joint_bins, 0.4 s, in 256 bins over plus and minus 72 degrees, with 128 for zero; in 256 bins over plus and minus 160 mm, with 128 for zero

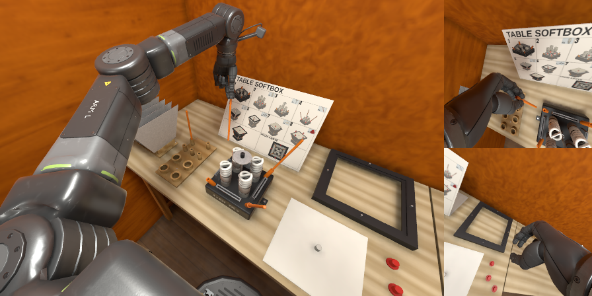R joints 104 61 -71 122 -106 102 -109, 426 -264 1141, 0 0 -100, 96 -27 0, 20, tips 15 29 124, 24 64 125, 6 64 125, -10 40 66, -21 40 59. L joints 106 35 -94 52 88 -95 56, 597 312 1082, -35 -29 -89, -69 -57 46, 0, tips 14 -43 124, 24 -56 126, 6 -50 125, -10 -41 61, -21 -40 55. Torso joints 300. Base. Head 30 43. Camera 81 42 1393, 60 37 -71, 50 -86 -2

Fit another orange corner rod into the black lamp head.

128 128 128 128 128 128 128 53 128 128 128 128 128 128 128 128 128 128 128 128 128 128 128 125 129 129 139 127 129 138 0 128 128 128 128 128 128 128 128 128 128 128 128 128 128 128 128 128 128 128 128 128
